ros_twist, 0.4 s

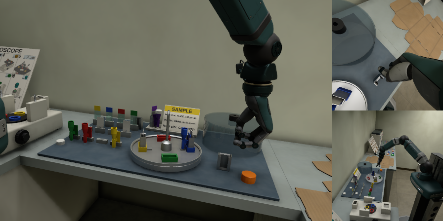R 357 -522 89, 19 52 -83, -18 -82 -55, 0, tips 42 55 115, 19 31 87, 5 45 116. Base. Camera -186 -270 313, 96 -12 -26, -10 -99 7

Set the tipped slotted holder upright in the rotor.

twist: {linear: {x: 0.002, y: -0.003, z: -0.016}, angular: {x: 0.14, y: 0.06, z: 0.05}}
gripper: {position: 0.000}
thumb: {thumb_x: 0.000, thumb_y: 0.000, thumb_z: 0.000}
index: {index_x: 0.000, index_y: 0.003, index_z: -0.014}
middle: {middle_x: 0.000, middle_y: 0.000, middle_z: 0.000}
cmd_vel: {linear: {x: 0.000, y: 0.000}, angular: {z: 0.000}}
